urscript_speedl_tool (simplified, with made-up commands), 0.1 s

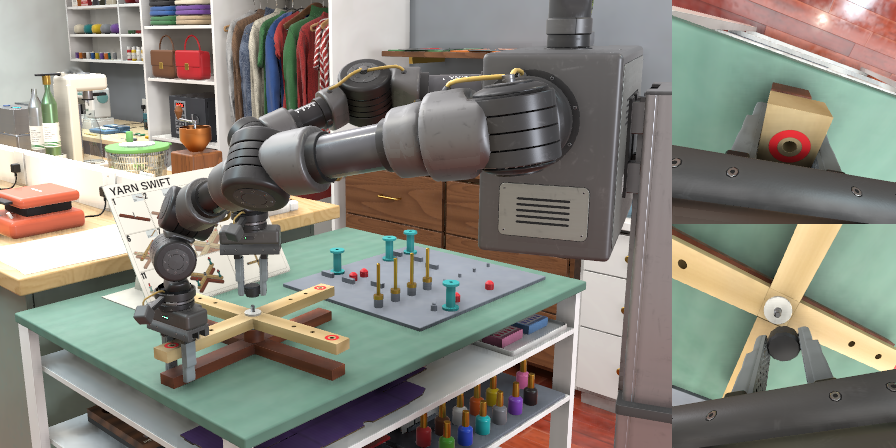R -166 486 1463, 0 100 0, -100 0 0, 31. L -279 582 1302, 0 100 0, -77 0 64, 36. Base. Camera 600, 0 24 97, 100 1 0

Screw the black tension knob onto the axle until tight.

right: speedl(in_tool([0.012, 0.002, 0.003, 0.00, 0.00, -0.18]), a=5)
right: rq_move(254)
left: speedl(in_tool([0.000, 0.000, 0.000, 0.00, 0.00, 0.00]), a=5)
left: rq_move(195)
set_base([0.000, 0.000, 0.00])
